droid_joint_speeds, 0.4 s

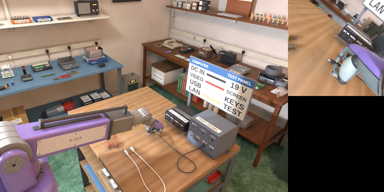R joints -5 77 98 10 -40 -4, 717 98 19, -2 13 -99, 99 10 0, 0, tips 17 38 104, 20 55 103, 7 32 70, -8 28 65, -17 31 57. Torso joints 702. Base. Camera 107 -634 825, 51 69 -50, 81 -58 2

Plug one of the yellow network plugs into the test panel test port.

[-0.29, -0.04, 0.039, -0.44, 0.04, 0.71, 1.00, 0.001, 0.000, -0.003, 0.000, 0.000, 0.000, 0.000, 0.000, 0.000, 0.000, 0.002, -0.003, 0.000, 0.000, 0.000, 0.000, 0.000, 0.000, 0.000]
